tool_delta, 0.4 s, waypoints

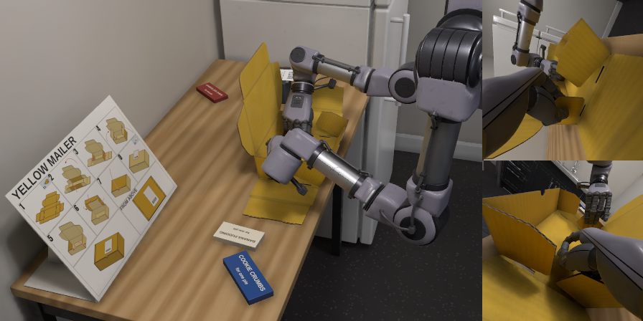R 116 955 1464, -2 100 -9, -30 -10 -95, 0, tips 33 78 95, 27 111 121, 5 40 64, -11 37 59, -27 36 55. L 28 910 1280, -39 77 51, -53 27 -81, 0, tips 11 -36 124, 21 -49 125, 5 -50 124, -11 -49 123, -36 -84 110. Base. Camera 1809, -4 57 82, 100 7 0

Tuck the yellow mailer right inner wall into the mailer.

R502497506504498503500t501501500i498482505m500500500r500500500l500499501 L508502505500502500500t511477491i499513494m500503498r501507496l499496499 B500500500
